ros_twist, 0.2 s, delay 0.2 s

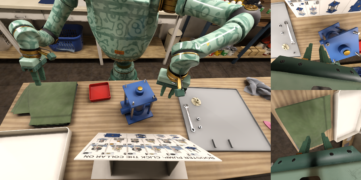R 445 -315 172, 34 -2 -94, 91 25 33, 38. L 443 272 221, -1 1 -100, -16 -99 -1, 24. Base. Camera 770 148 660, -59 -2 -81, -14 99 8

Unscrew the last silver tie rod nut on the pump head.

right_twist: {linear: {x: 0.000, y: 0.000, z: 0.000}, angular: {x: 0.00, y: 0.00, z: 0.00}}
right_gripper: {position: 0.038}
left_twist: {linear: {x: 0.002, y: -0.046, z: 0.007}, angular: {x: 0.03, y: 0.00, z: -0.35}}
left_gripper: {position: 0.024}
cmd_vel: {linear: {x: 0.000, y: 0.000}, angular: {z: 0.00}}
